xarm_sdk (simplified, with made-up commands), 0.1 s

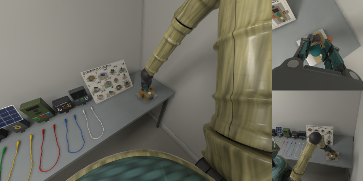R 733 -260 138, 52 -20 -83, -36 -93 0, 38. Base. Head -14 42. Camera 131 -21 652, 72 -18 -67, -24 -97 0
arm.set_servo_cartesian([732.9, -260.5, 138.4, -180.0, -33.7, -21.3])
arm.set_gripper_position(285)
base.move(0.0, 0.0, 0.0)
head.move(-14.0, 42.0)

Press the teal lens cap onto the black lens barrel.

arm.set_servo_cartesian([749.8, -280.4, 129.1, -180.1, -34.2, -21.5])
arm.set_gripper_position(213)
base.move(0.1, 0.0, 0.0)
